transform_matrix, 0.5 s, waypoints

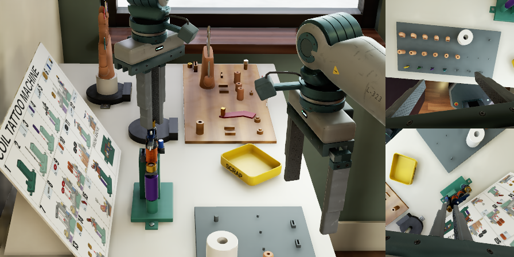R 712 -113 172, 0 0 -100, 86 52 0, 16. L 528 196 178, 0 0 -100, 0 -100 0, 128. Base. Camera 914 925 767, -23 -83 -50, -97 25 1
right matrix: -0.516 0.857 -0.002 0.712 0.857 0.516 -0.003 -0.113 -0.001 -0.003 -1.000 0.172; gripper: 0.016
left matrix: 1.000 0.001 -0.002 0.528 0.001 -1.000 0.001 0.196 -0.002 -0.001 -1.000 0.178; gripper: 0.128
base: 0.000 0.000 0.000

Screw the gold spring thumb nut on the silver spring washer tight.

right matrix: 0.113 0.994 -0.005 0.712 0.994 -0.113 -0.001 -0.113 -0.002 -0.005 -1.000 0.173; gripper: 0.009
left matrix: 1.000 0.001 -0.002 0.528 0.001 -1.000 0.000 0.196 -0.002 0.000 -1.000 0.178
